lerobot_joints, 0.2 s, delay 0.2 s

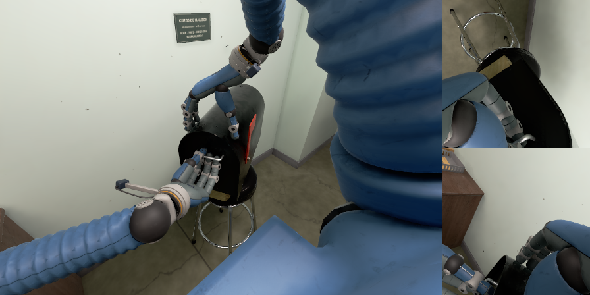R joints 155 -15 -41 126 -98 59 61, 527 -386 1172, 0 0 -100, 87 49 0, 144, tips 26 -10 198, 37 160 199, 7 161 200, -22 155 194. L joints 67 8 86 116 8 52 67, 517 -339 1083, 47 -84 26, -13 23 97, 0, tips 27 -64 197, 37 -84 198, 7 -85 198, -22 -87 194. Torso joints 323. Camera 85 -58 1502, 61 -52 -60, -64 -77 0
{"right_j1.pos": 154.5, "right_j2.pos": -15.1, "right_j3.pos": -41.4, "right_j4.pos": 126.3, "right_j5.pos": -97.7, "right_j6.pos": 59.1, "right_j7.pos": 61.4, "right_grip.pos": 94, "right_thumb_x.pos": 26.1, "right_thumb_y.pos": -9.9, "right_thumb_z.pos": 198.0, "right_index_x.pos": 37.0, "right_index_y.pos": 159.8, "right_index_z.pos": 199.4, "right_middle_x.pos": 6.9, "right_middle_y.pos": 160.6, "right_middle_z.pos": 199.6, "right_ring_x.pos": -22.0, "right_ring_y.pos": 154.8, "right_ring_z.pos": 193.7, "left_j1.pos": 67.4, "left_j2.pos": 8.2, "left_j3.pos": 85.9, "left_j4.pos": 115.5, "left_j5.pos": 7.5, "left_j6.pos": 52.2, "left_j7.pos": 67.3, "left_grip.pos": 0, "left_thumb_x.pos": 26.7, "left_thumb_y.pos": -63.9, "left_thumb_z.pos": 196.9, "left_index_x.pos": 36.8, "left_index_y.pos": -84.1, "left_index_z.pos": 198.3, "left_middle_x.pos": 7.4, "left_middle_y.pos": -84.8, "left_middle_z.pos": 197.8, "left_ring_x.pos": -22.3, "left_ring_y.pos": -86.7, "left_ring_z.pos": 194.3, "t1.pos": 323.2}

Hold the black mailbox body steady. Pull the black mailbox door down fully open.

{"right_j1.pos": 154.3, "right_j2.pos": -14.9, "right_j3.pos": -41.2, "right_j4.pos": 126.6, "right_j5.pos": -97.4, "right_j6.pos": 58.9, "right_j7.pos": 61.0, "right_grip.pos": 84, "right_thumb_x.pos": 26.7, "right_thumb_y.pos": -4.4, "right_thumb_z.pos": 199.3, "right_index_x.pos": 37.0, "right_index_y.pos": 156.1, "right_index_z.pos": 200.1, "right_middle_x.pos": 7.0, "right_middle_y.pos": 159.6, "right_middle_z.pos": 199.7, "right_ring_x.pos": -22.0, "right_ring_y.pos": 154.6, "right_ring_z.pos": 193.7, "left_j1.pos": 65.4, "left_j2.pos": 9.7, "left_j3.pos": 85.8, "left_j4.pos": 116.9, "left_j5.pos": 3.9, "left_j6.pos": 51.7, "left_j7.pos": 68.0, "left_grip.pos": 0, "left_thumb_x.pos": 27.5, "left_thumb_y.pos": -74.6, "left_thumb_z.pos": 193.3, "left_index_x.pos": 36.6, "left_index_y.pos": -79.4, "left_index_z.pos": 196.9, "left_middle_x.pos": 7.4, "left_middle_y.pos": -84.6, "left_middle_z.pos": 197.9, "left_ring_x.pos": -21.3, "left_ring_y.pos": -83.3, "left_ring_z.pos": 192.7, "t1.pos": 322.9}
